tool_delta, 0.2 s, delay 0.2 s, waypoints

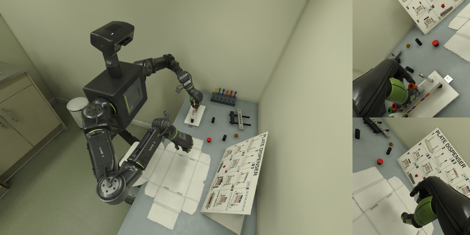R 47 724 481, 0 100 0, 100 0 1, 28, tips 15 17 124, 15 76 125, 6 43 74, -10 40 66, -21 39 59. L 141 767 848, 3 100 4, -87 1 50, 3, tips 15 -33 124, 16 -56 125, 7 -45 63, -10 -42 56, -22 -42 51. Base. Camera 897, 1 72 70, 100 -1 0

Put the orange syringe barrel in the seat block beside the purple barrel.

R500500500500500500501t500499500i501500500m500500499r500501499l501500498 L500500504500500500497t501492497i501508497m500500501r500501501l501500500 B500500500
